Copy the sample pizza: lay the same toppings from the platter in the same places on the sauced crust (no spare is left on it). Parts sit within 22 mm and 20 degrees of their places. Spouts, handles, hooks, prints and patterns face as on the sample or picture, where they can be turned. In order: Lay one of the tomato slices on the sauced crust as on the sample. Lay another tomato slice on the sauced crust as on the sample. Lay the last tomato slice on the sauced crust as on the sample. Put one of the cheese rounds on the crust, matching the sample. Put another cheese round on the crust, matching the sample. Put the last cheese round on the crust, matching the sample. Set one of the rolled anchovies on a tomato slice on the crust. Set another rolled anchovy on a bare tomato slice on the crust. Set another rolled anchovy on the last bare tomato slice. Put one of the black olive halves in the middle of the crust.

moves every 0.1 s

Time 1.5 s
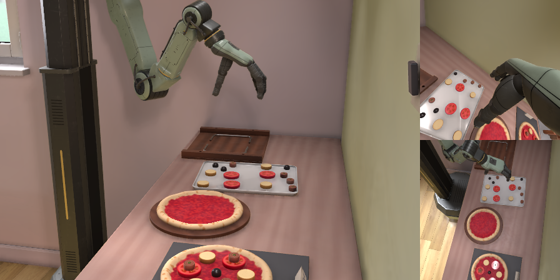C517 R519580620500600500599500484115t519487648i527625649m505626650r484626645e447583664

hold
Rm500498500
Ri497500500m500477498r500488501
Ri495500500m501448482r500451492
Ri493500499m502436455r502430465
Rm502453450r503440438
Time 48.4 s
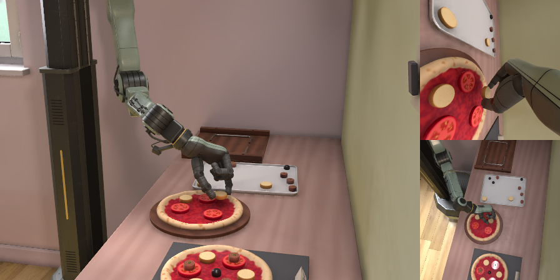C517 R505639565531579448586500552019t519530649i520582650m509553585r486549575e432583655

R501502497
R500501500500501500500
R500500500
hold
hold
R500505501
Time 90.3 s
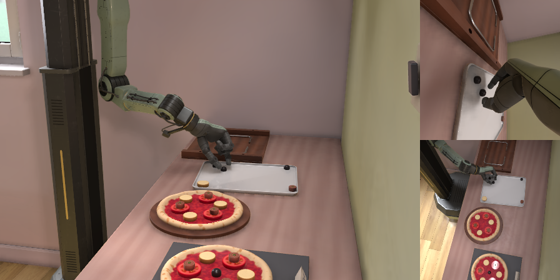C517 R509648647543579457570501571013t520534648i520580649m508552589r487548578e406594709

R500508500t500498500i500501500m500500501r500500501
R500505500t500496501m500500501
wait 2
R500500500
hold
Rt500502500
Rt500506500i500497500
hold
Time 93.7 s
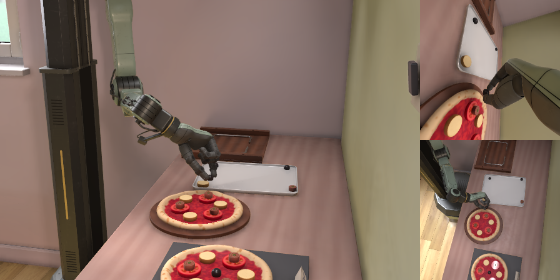C517 R496635586544579457570500571003t519541649i521575650m508552585r487549576e426589667

R490503454
R491505457
R491506463
R493506472
R496505481
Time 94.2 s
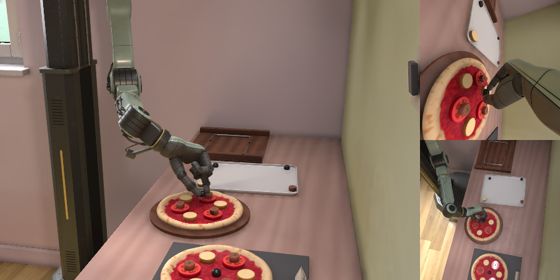C517 R492638566543579457570500571003t519541649i521575650m508552585r487549576e428579647

R498503490
R499502497
hold
R500500500
hold
hold
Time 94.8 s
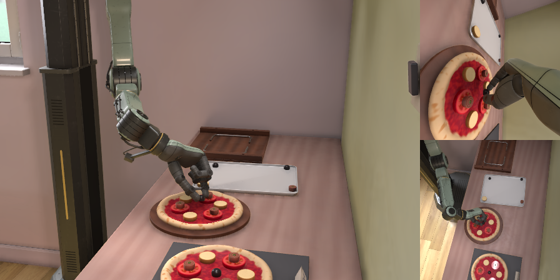C517 R491639562543579457570500571003t519541649i521575650m508552585r487549576e428578644

R500504500
R500509500
R500511500
R500511501
R499509501
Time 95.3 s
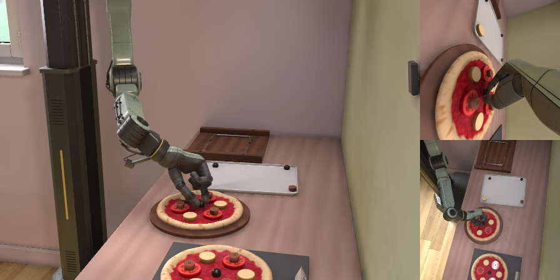C517 R491645562543579457570500571003t519541649i521575650m508552585r487549576e429577643

R499505500
R500502500
hold
hold
hold
Rt501501500i500499500
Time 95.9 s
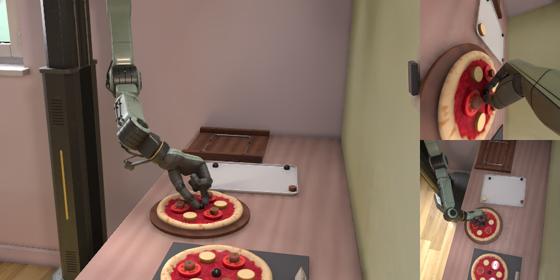C517 R491645562543579457570501571004t519541649i521575650m508552585r487549576e429577643

R499500501t500499500i500499500
Ri500501500
R500499500
R501498499t500499500i500502500
R501497500
